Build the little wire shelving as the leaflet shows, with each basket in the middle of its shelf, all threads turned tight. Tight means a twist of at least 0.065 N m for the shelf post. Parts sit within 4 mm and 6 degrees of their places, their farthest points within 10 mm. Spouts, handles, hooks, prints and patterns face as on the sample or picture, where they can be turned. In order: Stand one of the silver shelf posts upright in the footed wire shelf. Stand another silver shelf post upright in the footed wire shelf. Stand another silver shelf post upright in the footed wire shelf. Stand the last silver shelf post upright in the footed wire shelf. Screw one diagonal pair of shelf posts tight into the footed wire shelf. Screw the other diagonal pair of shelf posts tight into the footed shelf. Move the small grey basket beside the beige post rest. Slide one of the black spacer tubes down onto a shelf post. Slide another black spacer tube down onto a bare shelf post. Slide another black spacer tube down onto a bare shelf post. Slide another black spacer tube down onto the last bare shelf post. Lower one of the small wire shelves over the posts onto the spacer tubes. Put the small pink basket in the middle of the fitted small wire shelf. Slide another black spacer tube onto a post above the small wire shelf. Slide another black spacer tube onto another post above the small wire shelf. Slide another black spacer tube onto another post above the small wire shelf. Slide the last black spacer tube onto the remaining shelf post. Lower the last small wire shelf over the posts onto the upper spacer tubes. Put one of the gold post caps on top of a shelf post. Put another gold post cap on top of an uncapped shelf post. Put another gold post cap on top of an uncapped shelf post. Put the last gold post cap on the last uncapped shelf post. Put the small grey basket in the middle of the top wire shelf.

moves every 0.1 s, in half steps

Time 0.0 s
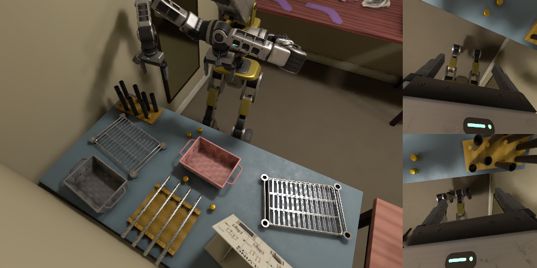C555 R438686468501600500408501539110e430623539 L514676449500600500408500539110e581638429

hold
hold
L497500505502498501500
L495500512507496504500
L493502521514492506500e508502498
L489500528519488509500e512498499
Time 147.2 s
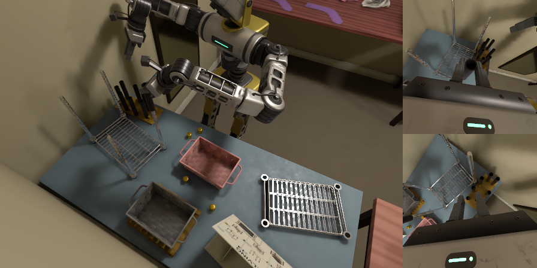C555 R414650457453587482465500594026e418622533 L441645401430562535544499590024e546636368

L500594500e517542493
L500596500e515544494
L502594499
L502594499
L500598500
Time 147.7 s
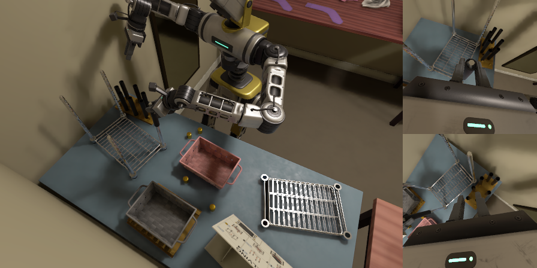C555 R415651457453587482465500593026e418622533 L441672401430562535544499590024e550649367

L500596500
L502594499e505538505
L502594499
L502592499
L500588500
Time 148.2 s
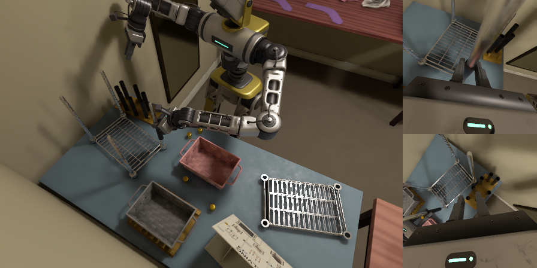C555 R414651457453587482465500594026e418622533 L441696401430562535545499590024e551662368

L501570502
L502550499
L502534499
L502524501
hold
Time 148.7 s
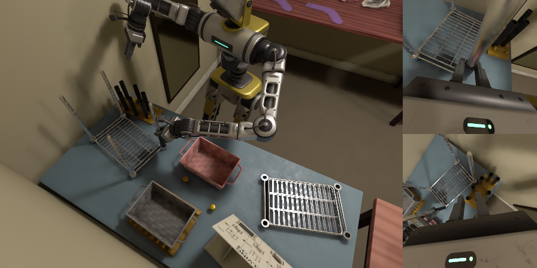C555 R414651457453587482465500594026e418622533 L441711401430562535544499590024e551669371

hold
L502502499
hold
hold
L500500500500500500500
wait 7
L500500500500500500510
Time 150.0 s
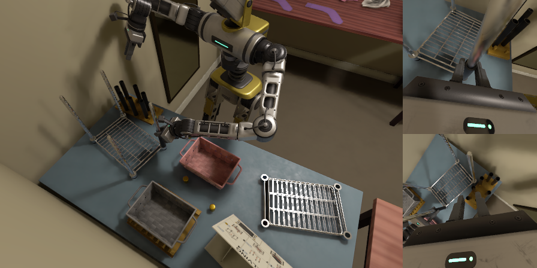C555 R414651457453587482465500594026e418622533 L441712401430562535545499590024e551669371

L500500500500500500509
hold
hold
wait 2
L511490495
L526480488
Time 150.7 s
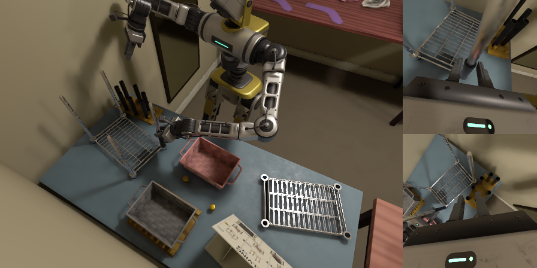C555 R414651457453587482465500594026e418622533 L442711401430562535545499590033e552669370

L538468481
L543462484
L543460506501502504500
L537462535502504508500
L521470567503504510500
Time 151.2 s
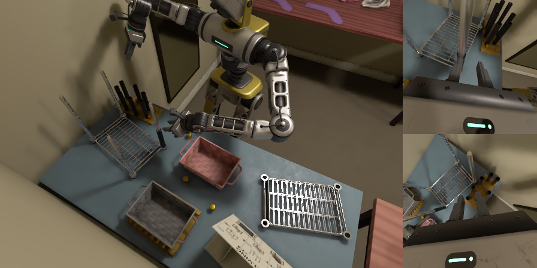C555 R415651457453587482465500593026e418622533 L453701401428559537546500589033e563665367

L501478591503504512500
L480488604503506512500
L465496604503504512500
L453502599505502511500
L445502593505500509500
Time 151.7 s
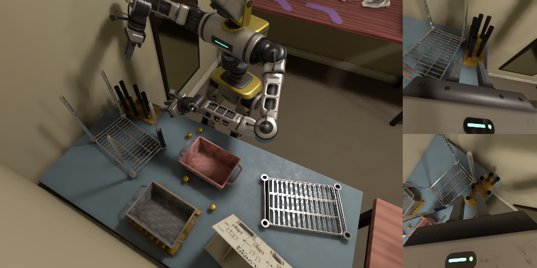C555 R415651457453587482465500594026e418622533 L446699431423549541549502587033e553672371

L440502588502498508500
L435502585502498506500e419540552
L429502580504496505500e419532558
L426500577503494503500e422528568
L426498569502492501500
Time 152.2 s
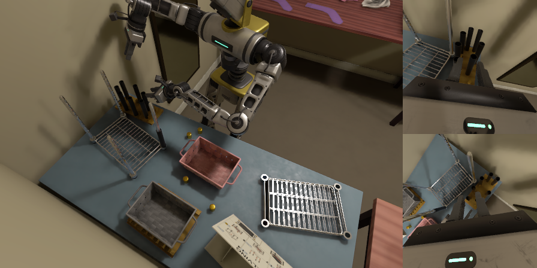C555 R414650457453587482465500594026e418622533 L428699451420545540546502589033e530683387

L430498560502490499500
L442502546501490498500
L457508531501492498500
L475520515501494498500
L490526503
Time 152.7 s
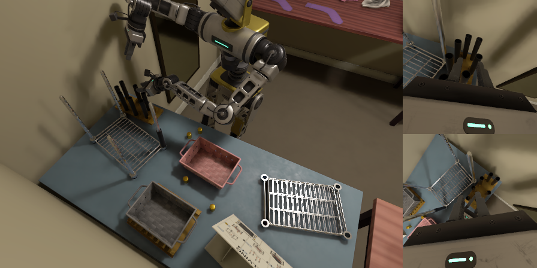C555 R414651457453587482465500594026e418622533 L414701463418546535539500592033e518686402

L498518499500498500500
hold
hold
hold
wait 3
L502516499
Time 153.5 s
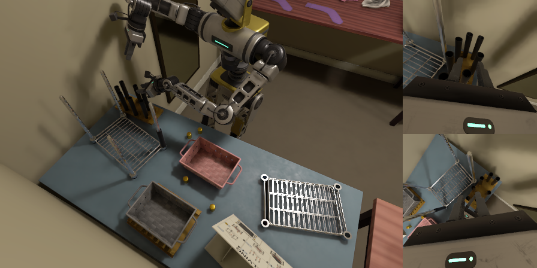C555 R414651457453587482465500594026e418622533 L414703463418545534538500592033e518687403

L502532499
L501540498
L502540499
L500534500
L500524500
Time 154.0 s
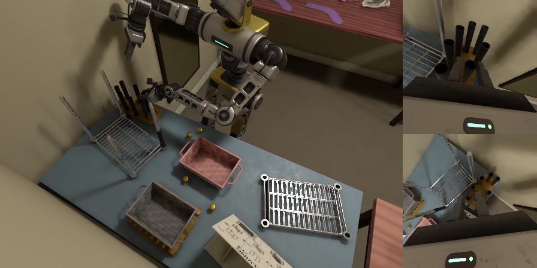C555 R415651457453587482465500594026e418622533 L414713462418546534538500592033e520691405

L500512500
L500504500
hold
L500500500500500500487
hold
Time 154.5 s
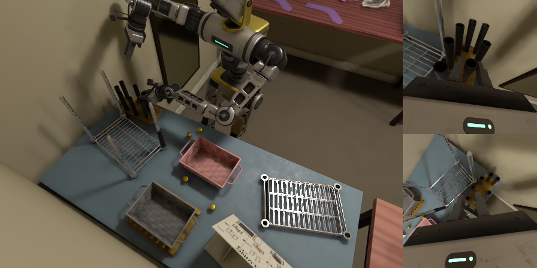C555 R414651457453587482465500594026e418622533 L414714463418545534538500592024e521691405

hold
hold
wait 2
L500484500
L500464500
L500444500
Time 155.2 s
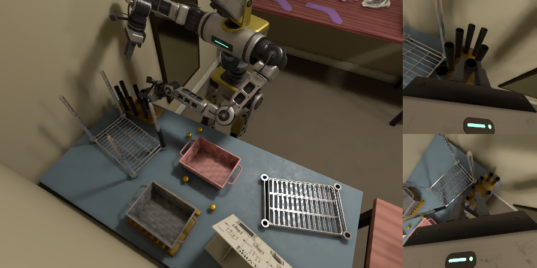C555 R414651457453587482465500594026e418622533 L414709462418546534538500592024e520690405

L503430497504498501500e488474480
L511416487516494499500
L518406474529488498500
L524404460538482495500
L527408449544478494500
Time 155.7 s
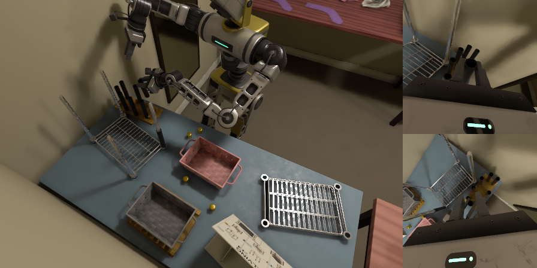C555 R414651457453587482465500593026e418622533 L418687457415540535530481594024e521686398

L525416435543474492500
L520420426539474491500
L513426421532476489500
L507432415523476487500
L502434412515478487500
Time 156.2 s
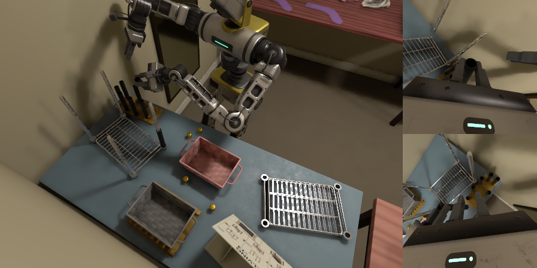C555 R414651457453587482465500593026e418622533 L423664434412539526502447585024e525684392

L499438409507480490500
L492442407499482490500e493440467
L488442406493486490500
L485442404487486491500
L483444405481486493500
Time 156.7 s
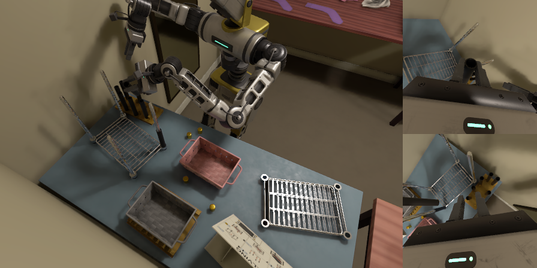C555 R414651457453587482465500594026e418622533 L421649410413547512485450586024e523667384

L481446405478488496500
L479446404476490496500
L476448403474490497500
L474448403470492498500
L472450402466492499500
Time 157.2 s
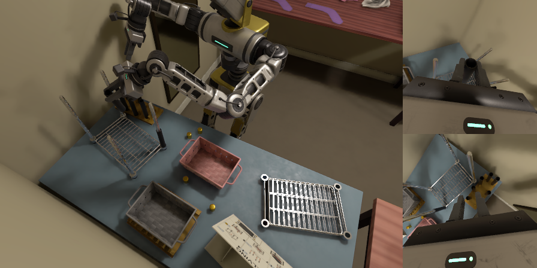C555 R414651457453587482465500594026e418622533 L414633380415551490475476594024e519649382

L472456402465492500500
L475470412467494501500
L479486427471496502500
L486506452480498502500
L491518477490500501500
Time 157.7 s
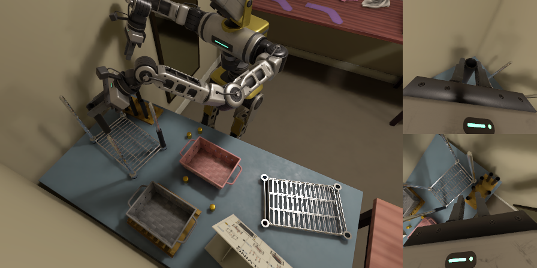C555 R414651457453587482465500594026e418622533 L409628361415546475471499596024e517640384

L496516493496500501500
L499506498
hold
hold
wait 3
L500510500
